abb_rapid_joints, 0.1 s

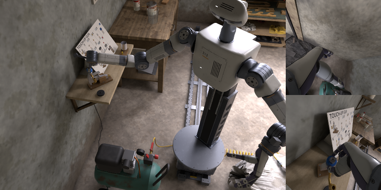R joints 41 36 14 59 -22 -97 96, 516 -711 169, 22 -17 -96, -63 -78 0, 21, tips 15 22 124, 16 70 125, 6 45 63, -10 43 56, -22 42 51. L joints -4 55 33 125 -118 82 -73, 493 411 351, 61 -64 -47, -45 -76 46, 96, tips 15 12 123, 21 -106 124, 4 -106 125, -13 -107 122, -28 -104 102. Torso joints 812. Base. Camera 984 483 1215, -42 -53 -74, -76 65 -3
T_ROB_R: MoveAbsJ [40.6,36.0,14.0,59.0,-22.3,-97.4,95.7], vmax, fine, tool0;
T_ROB_R: g_MoveTo 20.9;
T_ROB_R: Set_thumb [14.9,21.6,124.0];
T_ROB_R: Set_index [16.2,70.2,124.5];
T_ROB_R: Set_middle [6.3,44.8,62.9];
T_ROB_R: Set_ring [-9.9,42.9,56.1];
T_ROB_R: Set_little [-22.0,42.2,50.5];
T_ROB_L: MoveAbsJ [-3.8,55.5,32.7,125.5,-118.1,81.7,-73.2], vmax, fine, tool0;
T_ROB_L: g_MoveTo 96.0;
T_ROB_L: Set_thumb [15.1,12.0,123.1];
T_ROB_L: Set_index [21.1,-105.7,124.2];
T_ROB_L: Set_middle [4.0,-106.2,125.3];
T_ROB_L: Set_ring [-12.5,-106.9,121.5];
T_ROB_L: Set_little [-28.1,-104.4,102.2];
Set_torso [812.4];
Set_base [0.0,0.0,0.0];

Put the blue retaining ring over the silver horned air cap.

T_ROB_R: MoveAbsJ [55.4,34.5,11.6,37.6,-31.7,-101.4,114.6], vmax, fine, tool0;
T_ROB_R: g_MoveTo 6.8;
T_ROB_R: Set_thumb [15.9,22.6,124.0];
T_ROB_R: Set_index [16.2,69.2,124.5];
T_ROB_R: Set_middle [6.3,44.8,62.8];
T_ROB_R: Set_ring [-10.0,42.2,55.7];
T_ROB_R: Set_little [-21.7,42.2,50.4];
T_ROB_L: MoveAbsJ [-3.8,55.4,32.9,125.6,-118.0,81.8,-73.2], vmax, fine, tool0;
